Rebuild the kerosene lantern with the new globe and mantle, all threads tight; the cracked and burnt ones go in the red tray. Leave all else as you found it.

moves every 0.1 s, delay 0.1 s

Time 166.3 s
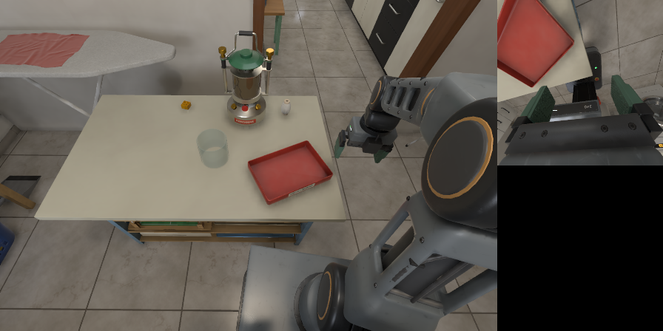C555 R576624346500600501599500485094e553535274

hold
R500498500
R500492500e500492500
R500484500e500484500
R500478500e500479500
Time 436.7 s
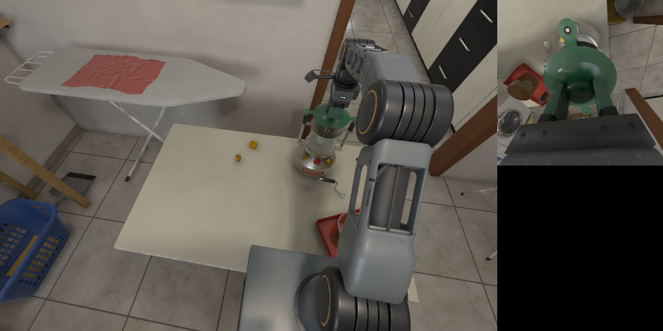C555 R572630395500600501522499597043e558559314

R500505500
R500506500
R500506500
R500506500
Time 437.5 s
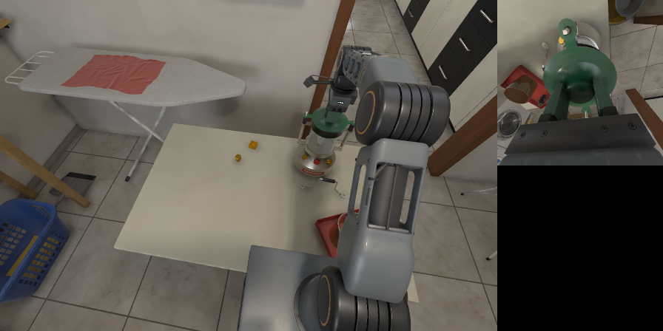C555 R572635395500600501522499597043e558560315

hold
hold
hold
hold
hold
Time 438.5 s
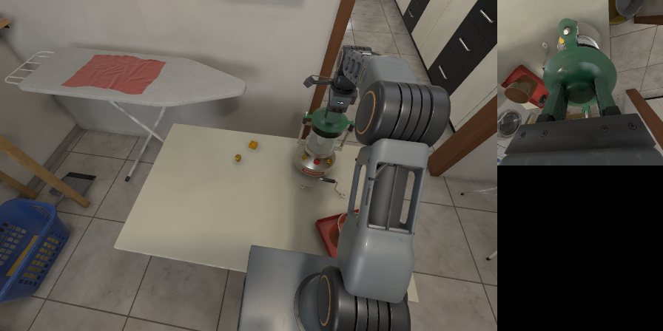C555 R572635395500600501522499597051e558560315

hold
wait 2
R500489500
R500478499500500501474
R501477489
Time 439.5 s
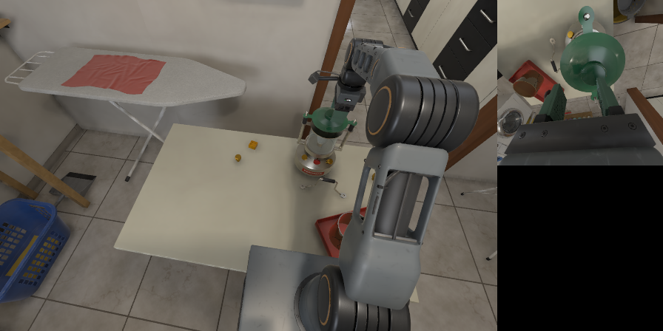C555 R573627386499600501523499597048e558551306

R506529445
R504538457
R503544468500501499500
R502550482
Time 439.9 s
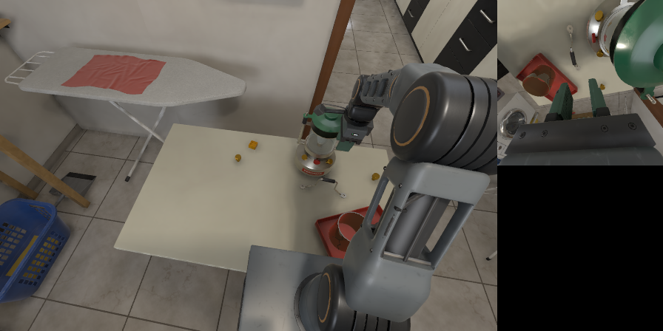C555 R575639364499600501523499597030e558543295

R501555492
R500556498
R500552500
R500538500
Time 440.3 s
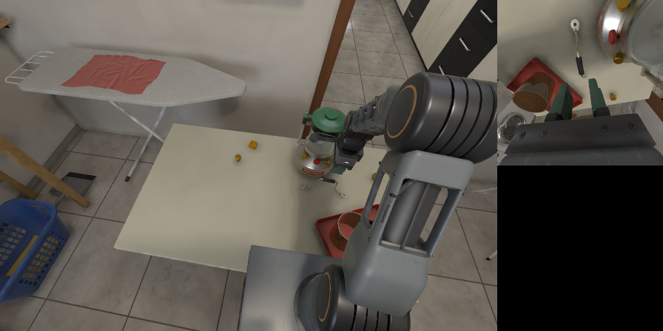C555 R576661358500600500524500597030e560549303

R500524500
R500513500
R500507500
R500503500
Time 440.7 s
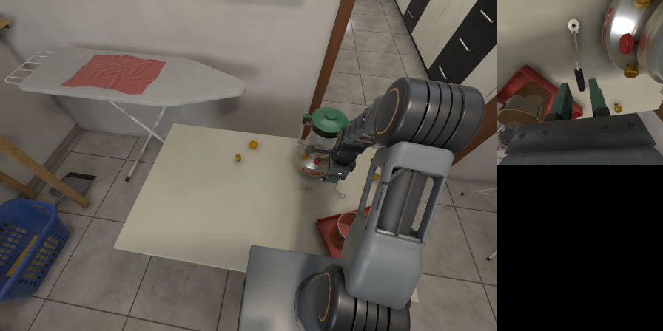C555 R576674359500600501524499597030e562556310

R500501500
hold
hold
hold
R500509500
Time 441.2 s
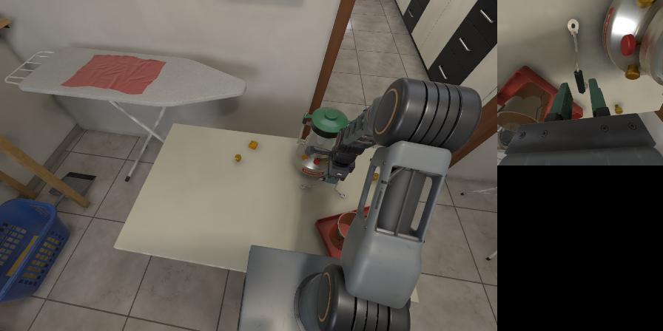C555 R576674359500600501524499597030e563556311

R500517500
R500519500
R500515500
R500510500
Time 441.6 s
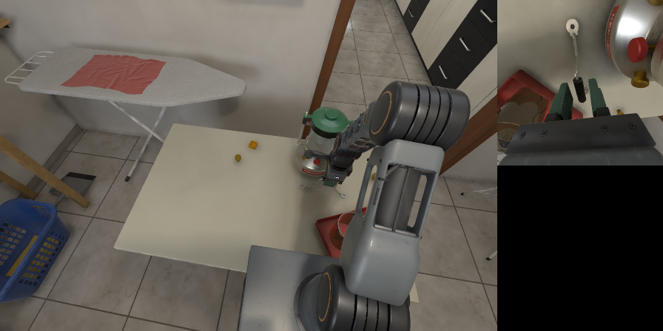C555 R576681359500600501524499597030e563559314

R500506500
hold
hold
R500500500500500501470
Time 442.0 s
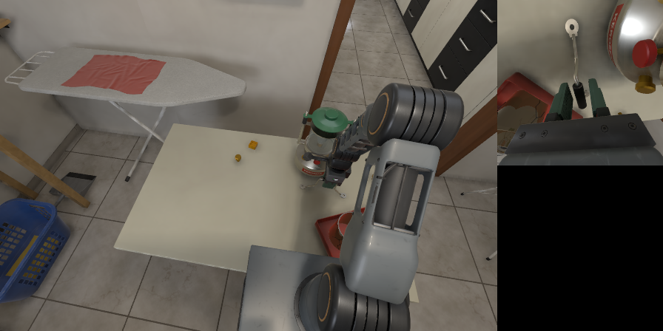C555 R576683359500600501524499597030e564561315

hold
hold
hold
hold
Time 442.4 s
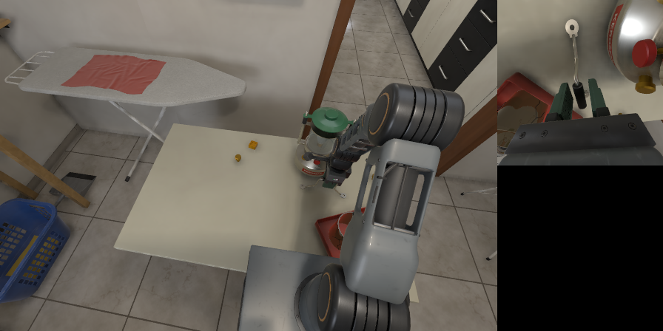C555 R576683359499600501524499597024e564562315

hold
hold
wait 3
R500493500
R500483500
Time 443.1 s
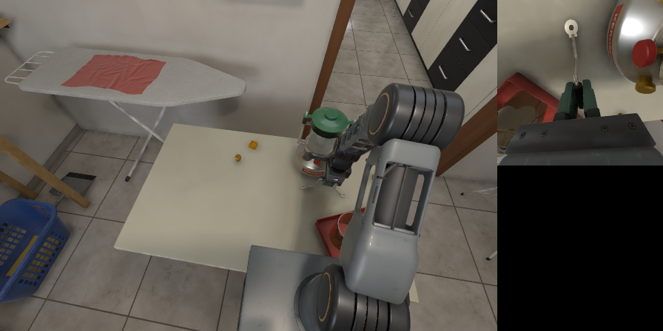C555 R576683359499600501524499597013e564561315

R500467500
R500454501
R500444504
R499440507
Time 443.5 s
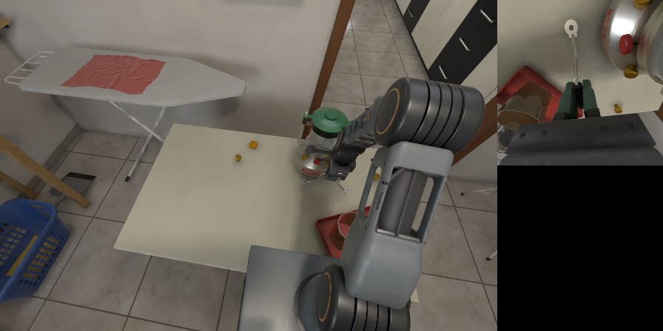C555 R576671359500600501524499597013e562554308

R499440511
R499440514
R498442519
R497444523
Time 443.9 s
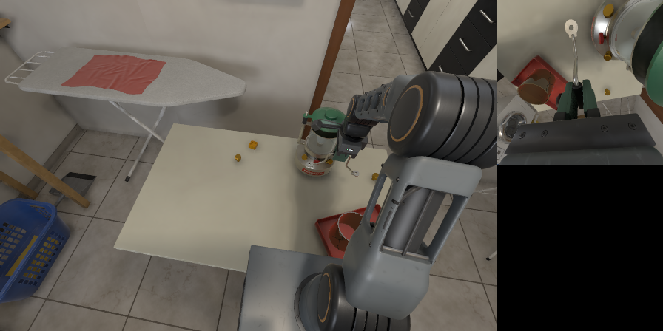C555 R575645363500600501524499597013e558545297

R497447529
R497451534
R496457539500499500500
R495465541
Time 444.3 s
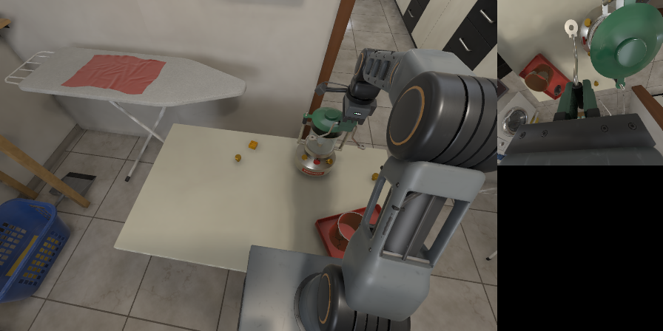C555 R574622374500600501524500597013e557544297

R496476540
R497487536
R497498527
R497504517
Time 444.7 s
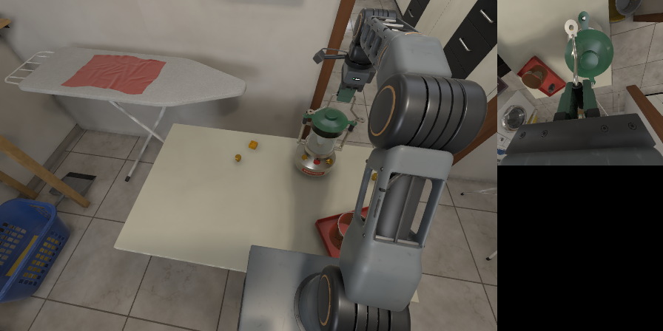C555 R572611390500600500523500597013e557552308

R499506507
R501505502
R501503500
hold
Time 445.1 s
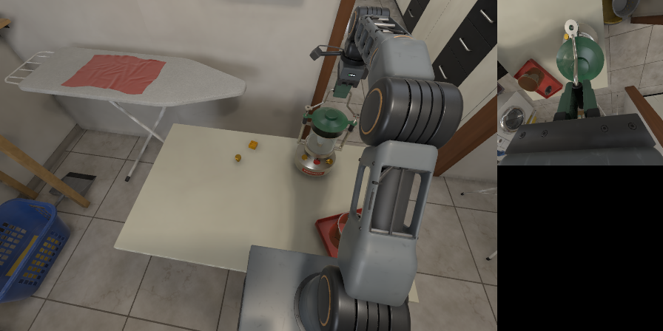C555 R572613395500600501523500597013e557556312

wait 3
R500500500
R500502500
R500504500
R500505500
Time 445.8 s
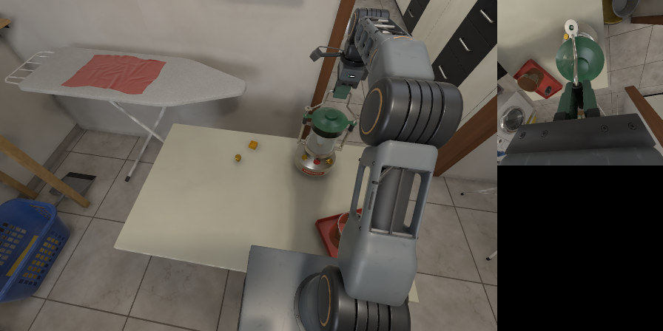C555 R572613395500600501523499597013e557556312

R500505500
R500505500
R500505500
R500505500
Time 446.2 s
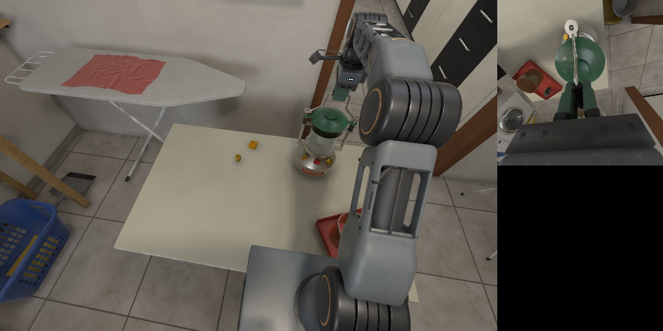C555 R572616395500600501523499597013e557556312

R500505500
R500505500
R500505500
R500505500
